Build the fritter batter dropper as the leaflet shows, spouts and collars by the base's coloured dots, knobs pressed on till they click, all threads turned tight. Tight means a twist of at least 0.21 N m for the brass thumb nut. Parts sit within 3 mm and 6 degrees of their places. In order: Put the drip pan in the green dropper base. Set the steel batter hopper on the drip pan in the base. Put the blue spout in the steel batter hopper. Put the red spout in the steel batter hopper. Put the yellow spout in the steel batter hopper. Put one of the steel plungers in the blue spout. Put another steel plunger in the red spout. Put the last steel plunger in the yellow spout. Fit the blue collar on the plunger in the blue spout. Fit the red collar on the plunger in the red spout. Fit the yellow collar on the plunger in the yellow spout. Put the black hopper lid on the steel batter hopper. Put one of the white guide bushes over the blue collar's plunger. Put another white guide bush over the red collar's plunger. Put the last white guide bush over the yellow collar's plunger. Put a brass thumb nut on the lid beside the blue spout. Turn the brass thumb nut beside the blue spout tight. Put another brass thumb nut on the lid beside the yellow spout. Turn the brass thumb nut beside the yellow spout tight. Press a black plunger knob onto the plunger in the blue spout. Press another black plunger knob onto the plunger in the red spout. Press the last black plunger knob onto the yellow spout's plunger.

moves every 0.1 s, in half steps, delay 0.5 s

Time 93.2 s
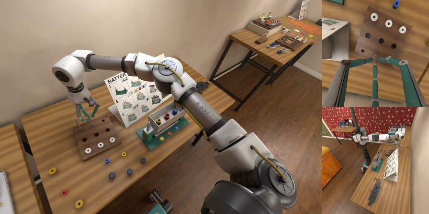C551 R432666353500600500409500459019t500484700i514508699m485508700e520580342

Rt500501499i498499499m502499499
Rt500506498i493496497m507497497
Rt500501500i498499500m502499500
Rt500502499i497498499m503498499
Rt500506498i493495497m508495497
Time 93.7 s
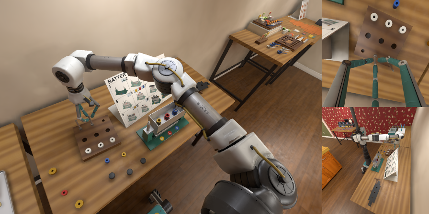C551 R432666353500600500409500459014t500488700i512507700m488507700e520580342

Rt500510496i487492494m513492494
Ri488493495m512493495
R499492498
R499472498
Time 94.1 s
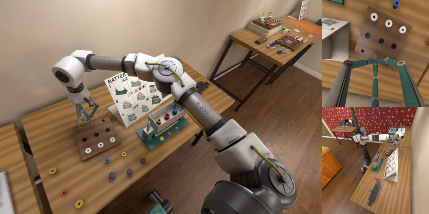C551 R432666353500600500409500459005t500492699i508505699m492505699e520580342

R499448498
R503428497
R512422497
R537424499
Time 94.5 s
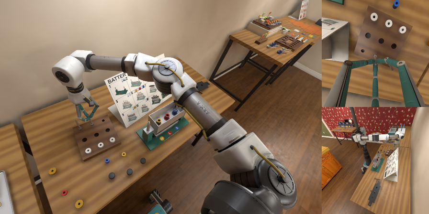C551 R432666353500600500409500459003t500493698i508504698m493504698e520580342

R568428501
R600428503e598440541
R619428504e612442541
R630430505
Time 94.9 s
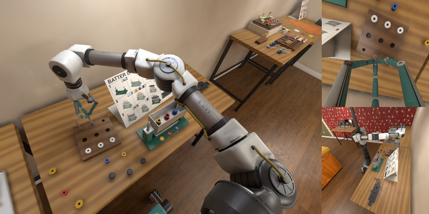C551 R432659353500600500409500459003t500493698i508504698m493504698e521576342

R633434504
R636436506
R635440504
R636444506
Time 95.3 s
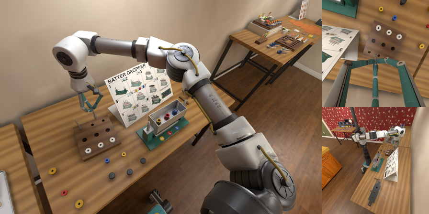C551 R442646354500600501409500459003t500493698i508504698m493504698e532567347

R638448505
R640452505
R642458504
R644466505e635516485
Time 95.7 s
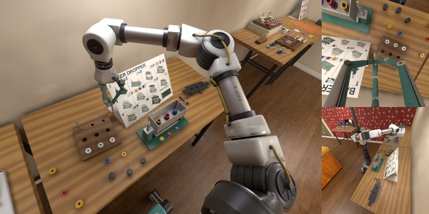C551 R467634356499600501409499459003t500493698i508504698m493504698e557558353

R642478506e635520477
R636496506e628536475
R625514504e617548473
R596534502
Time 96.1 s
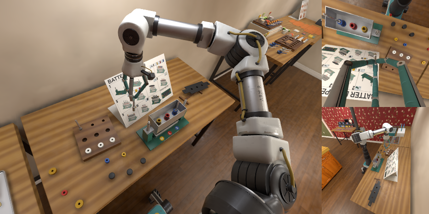C551 R492625357499600500409499459003t500493698i508504698m493504698e582556355

R565546502
R532544498
R514532496501500498500
R501518496t500508497i487494495m512494495
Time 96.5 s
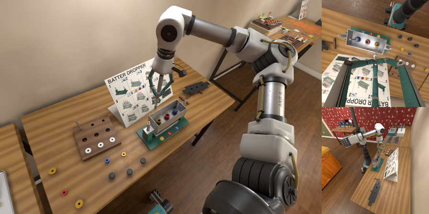C551 R518621359499600500409499459003t500493698i508504698m493504698e607559351

R499508496
hold
hold
hold
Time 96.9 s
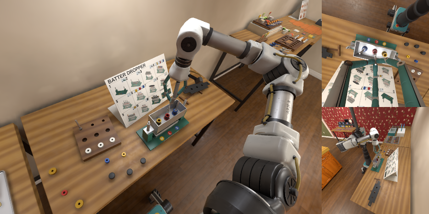C551 R533628360500600500409500459003t500493698i508504698m493504698e620567348

R499498496
hold
hold
R501500498
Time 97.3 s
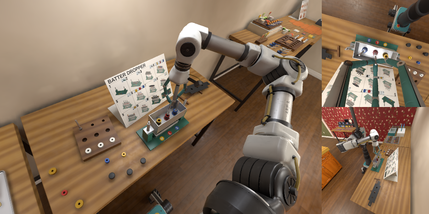C551 R533631360500600500409500459003t500493698i507505698m493504698e620568348

R501504498499500502500
R504508499
R504510499497500505500
R501510498
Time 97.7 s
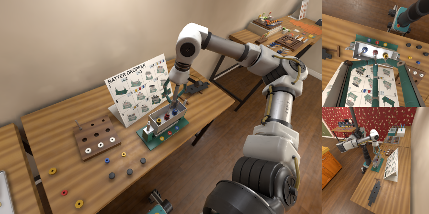C551 R533631360500600500409500459003t500493698i507505698m493504698e620568348

R499510496
R499510496
R499510496
R499510496
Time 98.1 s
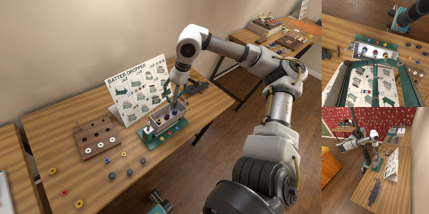C551 R533632360499600500409499459003t500493698i507505698m493504698e621569348

R499510496
R499510498
R499510498
R499510498
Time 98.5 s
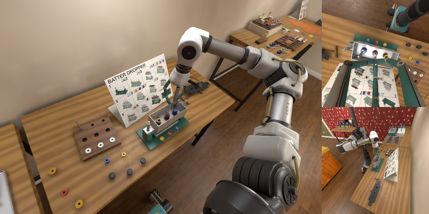C551 R533635360498600499409497459003t500493698i507505698m493504698e622571348

R499510496
R501512496
R501510496
hold
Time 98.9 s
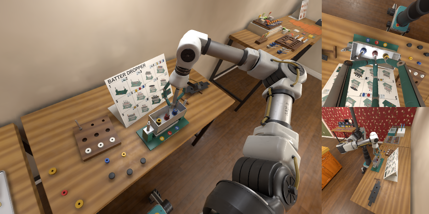C551 R533637360498600499409498459003t500493698i507505698m493504698e623572348

R499500496
hold
hold
Rt500507498i488493495
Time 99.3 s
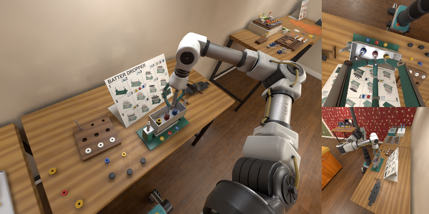C551 R533640360498600499409497459003t500493698i507505698m493504698e623572348

Rt500503499i494497498m506497498
Rt500499500i500501500m499500500
Ri501501500m499501500
Rt500499500i501501500m499501500
Rt500498500i502501500m499501500
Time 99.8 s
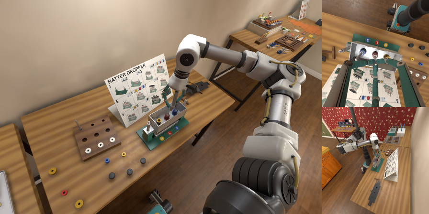C551 R534641360498600499409498459003t500493698i507505698m493504698e623573348

Rt500497500i503501500m497501500
Rt500496500i503501500m496502500
Rt500496500m496502500
Rt500497500i502501500
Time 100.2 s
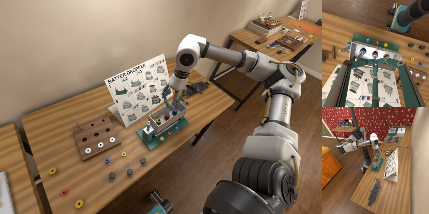C551 R534641360498600499409497459006t500491699i509506699m492505699e623573348

Rt500498501
Rt500498501
R499494496
R499478496m499501500
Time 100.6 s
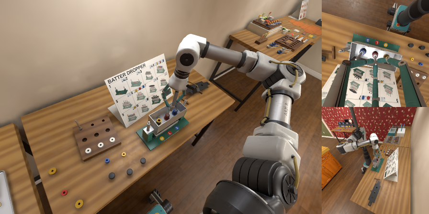C551 R534641360498600499409497459012t500488699i512507699m489506699e623573348

R499456496
R495440497
R488436495e489474499
R463452491
R429478488
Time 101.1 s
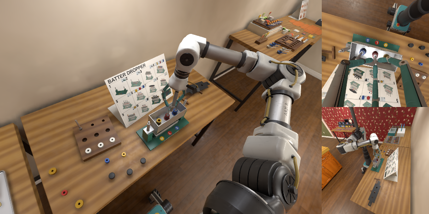C551 R534641360498600499409497459018t500484700i514508699m487508699e623573348

R392504483
R369520481
R358526478
R355530476500500500500e363476524
